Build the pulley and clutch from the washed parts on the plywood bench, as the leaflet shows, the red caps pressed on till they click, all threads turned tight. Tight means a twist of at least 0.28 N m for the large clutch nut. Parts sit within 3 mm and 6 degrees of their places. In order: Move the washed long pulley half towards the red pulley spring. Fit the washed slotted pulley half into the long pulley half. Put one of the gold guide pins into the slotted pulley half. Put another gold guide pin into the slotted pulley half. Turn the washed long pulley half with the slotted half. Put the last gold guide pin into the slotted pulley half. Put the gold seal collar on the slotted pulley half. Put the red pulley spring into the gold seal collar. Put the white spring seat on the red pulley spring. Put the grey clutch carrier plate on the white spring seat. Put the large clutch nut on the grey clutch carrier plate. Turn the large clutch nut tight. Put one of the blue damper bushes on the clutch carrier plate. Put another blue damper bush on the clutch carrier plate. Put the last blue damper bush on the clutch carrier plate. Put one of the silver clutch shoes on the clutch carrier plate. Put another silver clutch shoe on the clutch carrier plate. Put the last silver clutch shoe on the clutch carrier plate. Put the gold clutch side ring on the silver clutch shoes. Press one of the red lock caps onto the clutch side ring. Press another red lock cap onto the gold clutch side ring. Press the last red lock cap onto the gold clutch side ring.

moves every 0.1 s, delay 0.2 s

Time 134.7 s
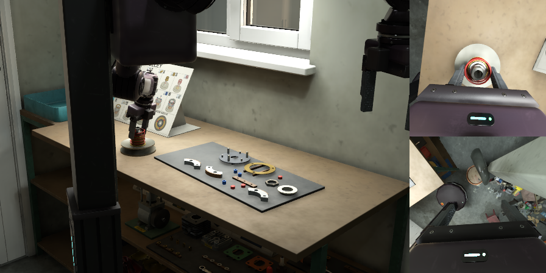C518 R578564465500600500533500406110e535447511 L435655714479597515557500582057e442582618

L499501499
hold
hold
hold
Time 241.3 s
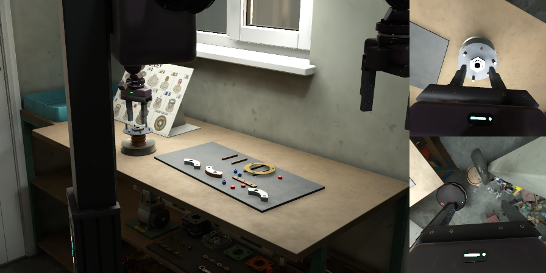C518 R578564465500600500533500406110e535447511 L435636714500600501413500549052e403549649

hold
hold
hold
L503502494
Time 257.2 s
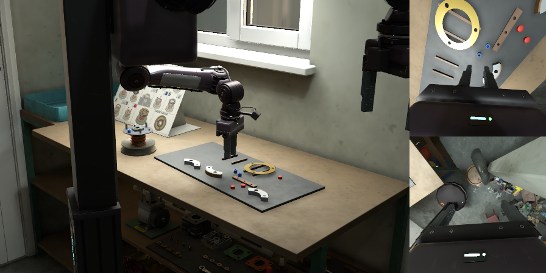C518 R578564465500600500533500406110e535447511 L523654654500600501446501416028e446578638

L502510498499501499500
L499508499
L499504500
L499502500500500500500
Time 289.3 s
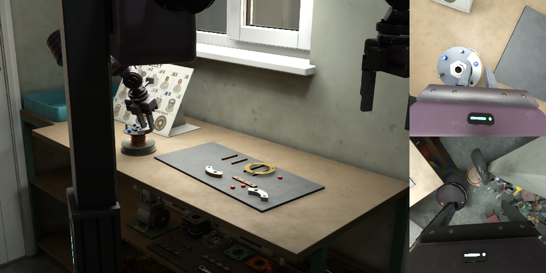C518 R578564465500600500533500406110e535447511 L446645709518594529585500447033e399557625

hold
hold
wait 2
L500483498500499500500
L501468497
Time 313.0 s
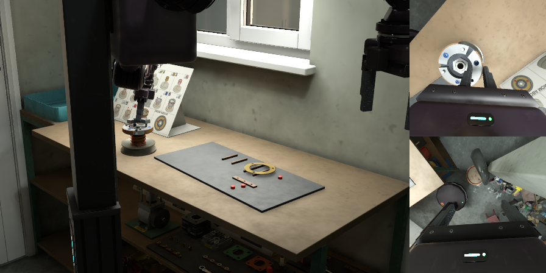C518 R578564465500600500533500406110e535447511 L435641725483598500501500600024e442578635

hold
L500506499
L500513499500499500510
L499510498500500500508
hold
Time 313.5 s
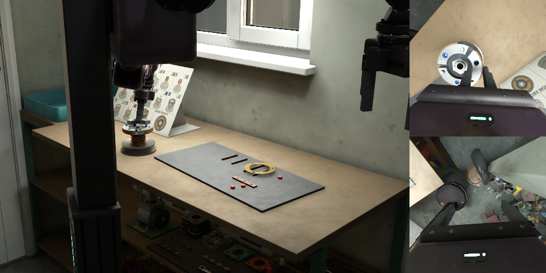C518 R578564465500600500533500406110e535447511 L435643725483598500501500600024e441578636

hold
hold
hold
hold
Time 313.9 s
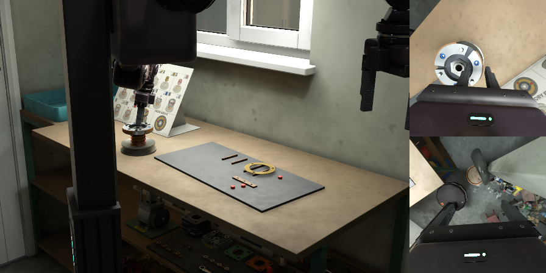C518 R578564465500600500533500406110e535447511 L435645725482598500501500600033e441578636

hold
L501482499500500500503
L503466499500501500514
L507469497500503500500
L512482494499505499540
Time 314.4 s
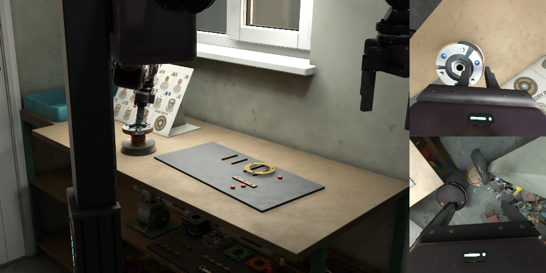C518 R578564465500600500533500406110e535447511 L436640725482598500502500600032e442578635

L523489492498509499536
L533491490498514500540
L541492487497518500534
L546493484497520499525
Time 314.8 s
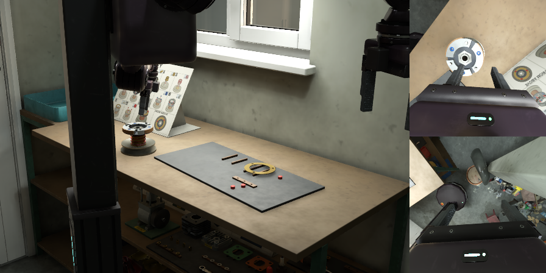C518 R578564465500600500533500406110e535447511 L444632723483599500513502599078e444579632

L548494481497520499500
L547495480497520499500e516503492
L547496479497520498500
L546498478497520498500
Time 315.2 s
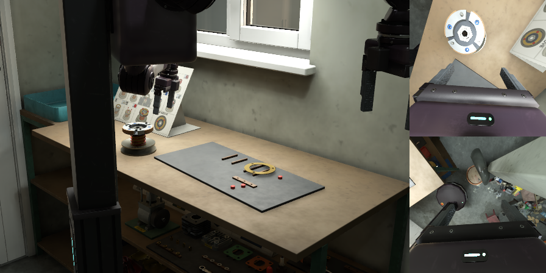C518 R578564465500600500533500406110e535447511 L464629715484599501542506591110e450581628

L546501477497520498500
L545502476498519498500
L545504474498519498500
L544506473497520498500
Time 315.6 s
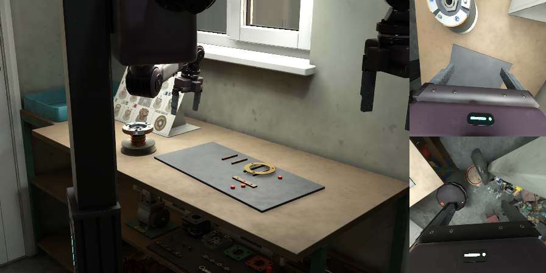C518 R578564465500600500533500406110e535447511 L485629706486599502568508573110e455582624

L542508473497520497500
L541509472498519497500
L540511470498519498500
L540513470498519498500
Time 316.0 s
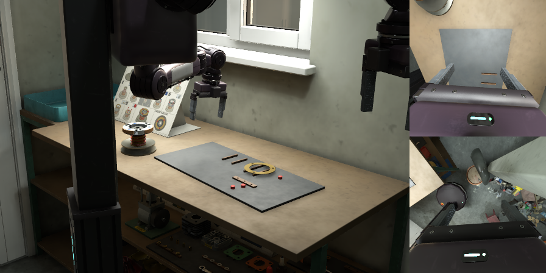C518 R578564465500600500533500406110e535447511 L505632694490599502587508549110e458582621

L538514469498519497500
L537516469498518497500
L536517468499518497500
L535517467499519497500
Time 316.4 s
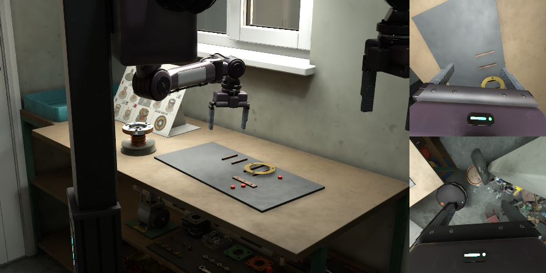C518 R578564465500600500533500406110e535447511 L522638680493600502597506522110e460582620

L534518466498519497500
L532520467498518497500
L526522473499515497500e510497513
L518524480499511498500e508496515
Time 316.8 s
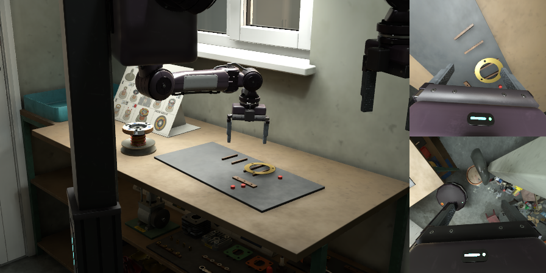C518 R578564464500600500533500406110e535447511 L538647665497600501600503494110e463582622

L509520489499506498500
L503514496
L500508499
L499505500500500500500
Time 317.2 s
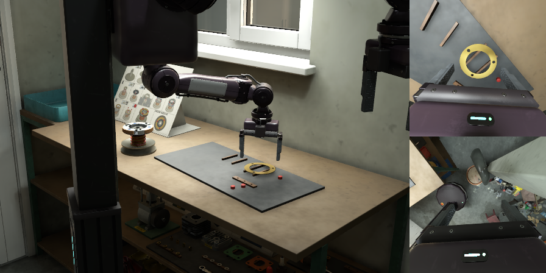C518 R578564464500600500533500406110e535447511 L545656658500600500598500480110e465581627

hold
hold
hold
hold
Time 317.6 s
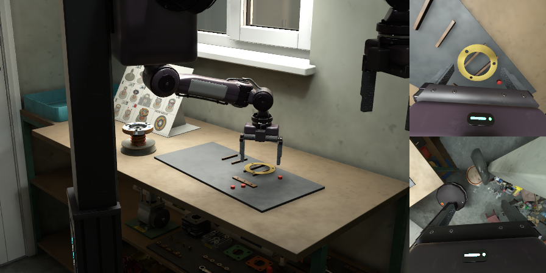C518 R578564464500600500533500406110e535447511 L546658658500600500598500479110e465580627

L498500500
L497500501
hold
hold
hold
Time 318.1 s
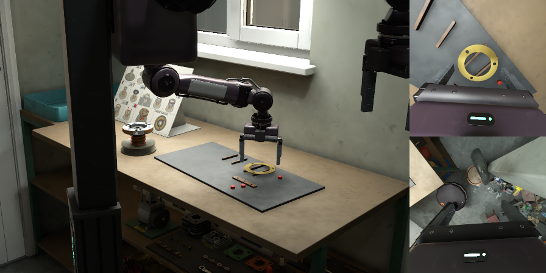C518 R578564464500600500533500406110e535447511 L545658658500600500598500480110e465580627

L499509500
L499516500
L500513501
L500506500
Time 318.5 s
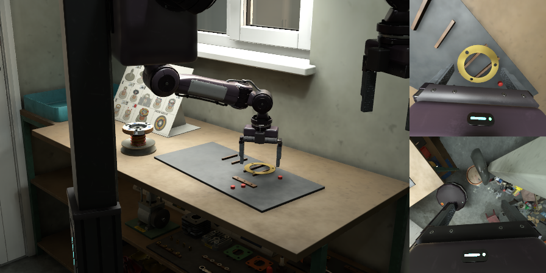C518 R578564464500600500533500406110e535447511 L545662658500600500598500480110e466580629

hold
hold
L498499500500499500460
L499500500500499500460
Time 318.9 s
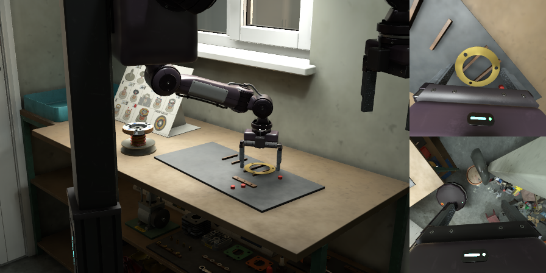C518 R578564464500600500533500406110e535447511 L545664658500600500598500480110e466580629

L499500500500500500460
hold
hold
L499499500500500499490
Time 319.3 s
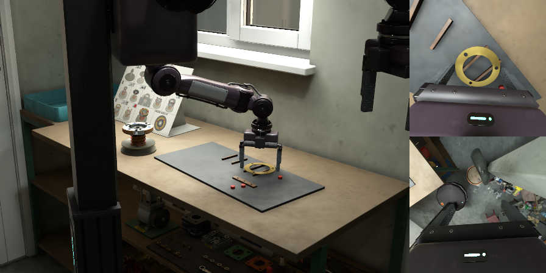C518 R578564464500600500533500406110e535447511 L545664658500600500598500480104e466580629

L499498500500500499490
L499492500500500500490
L499486500
L499487500
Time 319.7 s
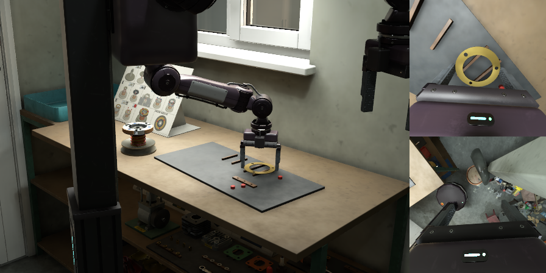C518 R578564464500600500533500406110e535447511 L545663658500600500598500480103e466580629

L499492500
L499496500
hold
hold
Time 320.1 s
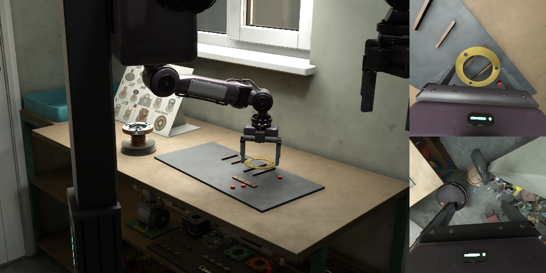C518 R578564464500600500533500406110e535447511 L545659658500600500598500480103e465580627

L497485503500497500500
L494471508500493500500
L487471515500487500500
L479477522501480500500
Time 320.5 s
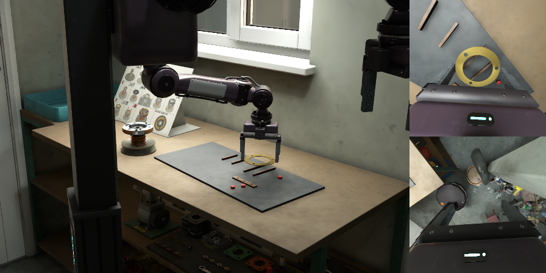C518 R578564465500600500533500406110e535447511 L544653660500600500599500485103e464581625

L473479530501473500500
L468479535501468500500
L466480536501466500500
L463481535501466501500
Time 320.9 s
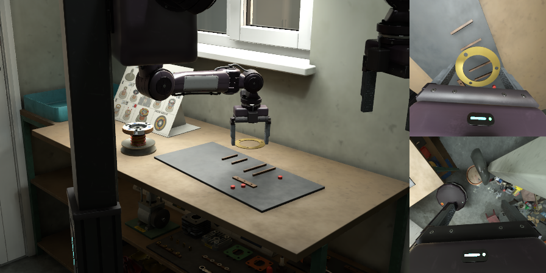C518 R578564464500600500533500406110e535447511 L533643672500600501597500524103e461582620

L461482533501466501500
L459483532501466500500
L458485530501466500500
L456486529501466501500
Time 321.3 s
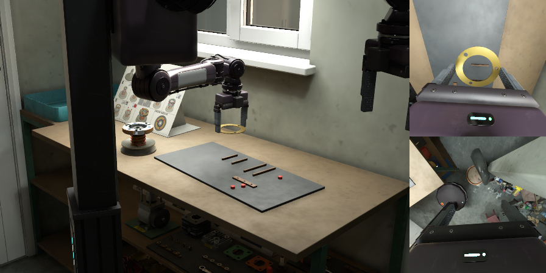C518 R578564465500600500533500406110e535447511 L517635687499600502572500570103e459583617

L454488527500466501500
L453490525500466500500
L452493523501466500500e497500504
L451494521501465501500
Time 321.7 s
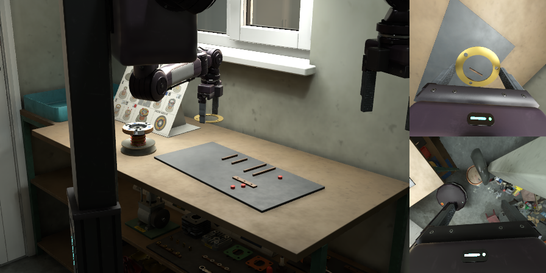C518 R578564465500600500533500406110e535447511 L497630699498600501527500596103e457583618

L450496518500465500500
L448499517500465500500
L448501514501465500500
L448502512501465500500
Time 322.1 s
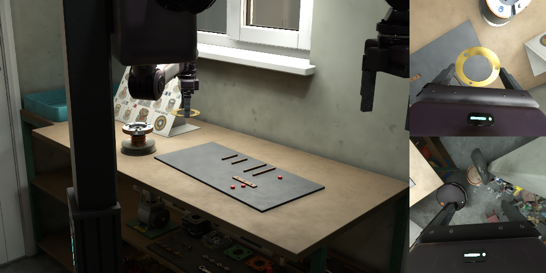C518 R578564465500600500533500406110e535447511 L475629708498600500473500596103e455582620

L447504510501465500500
L447505508500465499500
L448507505500465499500
L452509504501467500500
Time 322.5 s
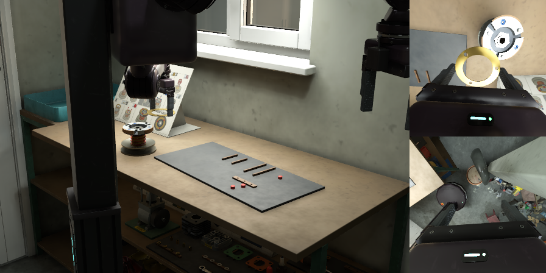C518 R578564465500600500533500406110e535447511 L452631712499600499427500569103e452582623

L464513502501476500500
L479516501500486500500
L490514500500493500500
L496511500
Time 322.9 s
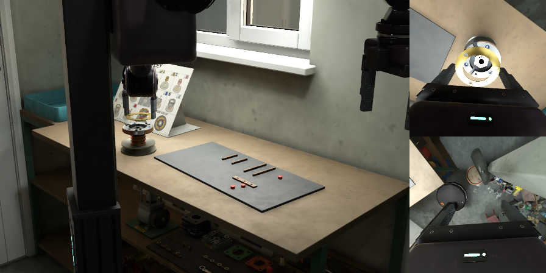C518 R578564465500600500533500406110e535447511 L437637714501600499407501537103e451582626

L499507499
L499504499500500500500
hold
L499500499
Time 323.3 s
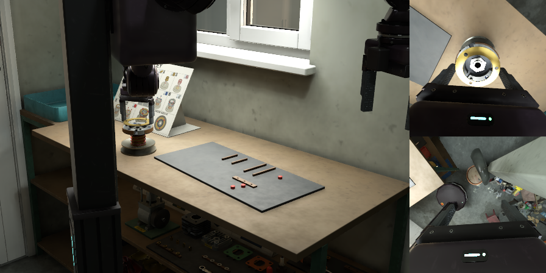C518 R578564465500600500533500406110e535447511 L436641714500600499406501534103e452582626

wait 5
L500499499
hold
L500499499
hold
hold
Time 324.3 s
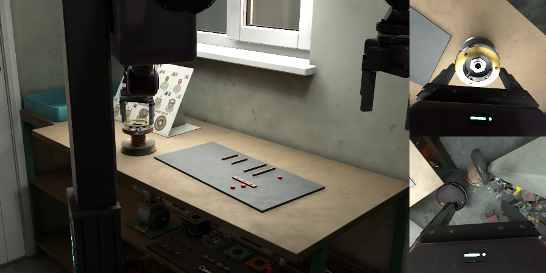C518 R578564465500600500533500406110e535447511 L436641714500600499406501534103e452582626

L499504499
L498508499
L499507499501500500500
L499504499
L499501499
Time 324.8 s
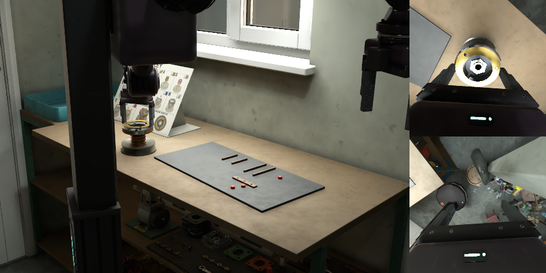C518 R578564465500600500533500406110e535447511 L436643714500600500406501535103e453582626

hold
hold
hold
L499499499500500500510
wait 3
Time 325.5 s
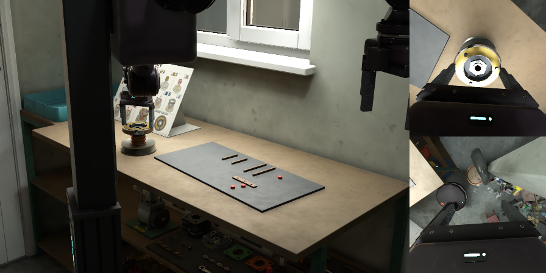C518 R578564465500600500533500406110e535447511 L436644714500600500406500535103e453582626

hold
L500500499
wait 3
L501482499500501500495
L504467499500504501475
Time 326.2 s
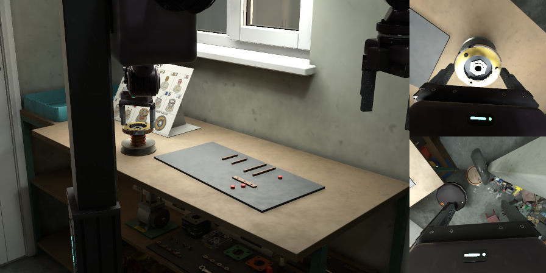C518 R578564465500600500533500406110e535447511 L436644714500600500406500535110e453582626

L510470498500510502500
L517480496501517503460
L529484494501527504460
L539486492501535506460
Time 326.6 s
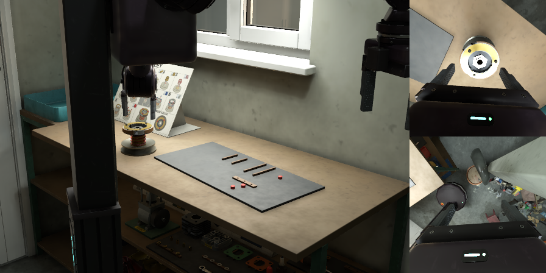C518 R578564465500600500533500406110e535447511 L439633713498600501411498545091e449582623

L545488488501540507460
L547490484501542506500e494501484
L547493480501541505500
L546496478500540505500
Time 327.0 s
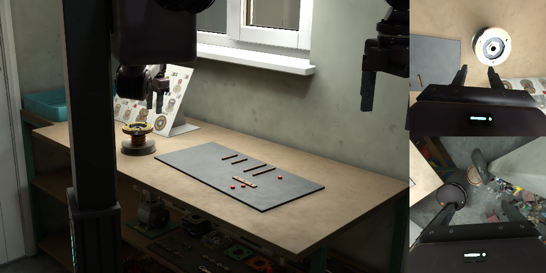C518 R578564465500600500533500406110e535447511 L457627709490599506448489585034e445582617

L545499474499539504500
L543502472498538504500
L542505468498537504500
L540508466498536503500
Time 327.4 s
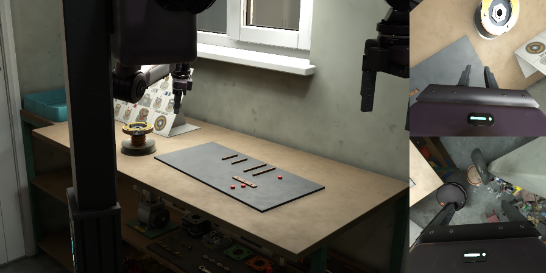C518 R578564465500600500533500406110e535447511 L477626698488598513506488599030e441582612

L537510464497535502500
L534512462497534502500
L532513460497533502500
L529514458496532502500
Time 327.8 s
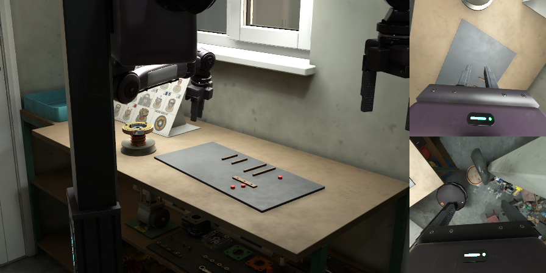C518 R578564465500600500533500406110e535447511 L495630683490598516558493581030e436581610

L527516457495531501500
L525517456495531501500
L522517454496530501500
L519517453495530501500
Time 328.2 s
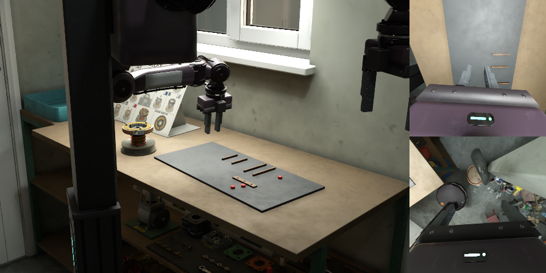C518 R578564464500600500533500406110e535447511 L508637664495599514590499545030e434580610

L516517452494530500500
L514517451494529500500
L511518450494528500500e505501508
L510519452494527500500e507502511
